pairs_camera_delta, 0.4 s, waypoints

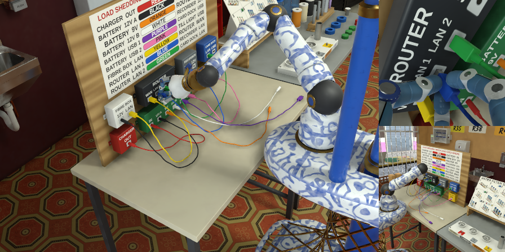R -103 -125 1498, -65 16 74, 47 86 22, 9, tips 0 -9 144, 13 7 146, -12 7 145. Base. Camera 975, -8 -80 -60

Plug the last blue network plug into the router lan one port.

position x=-6 y=-2 z=+4 rotation rx=+4.1 ry=-3.6 rz=+4.2 grip=-9 thumb thumb_x=+0 thumb_y=+6 thumb_z=-4 index index_x=-17 index_y=-9 index_z=-10 middle middle_x=+15 middle_y=-9 middle_z=-9 | base forward=+0 left=+0 turn_left=+0.0
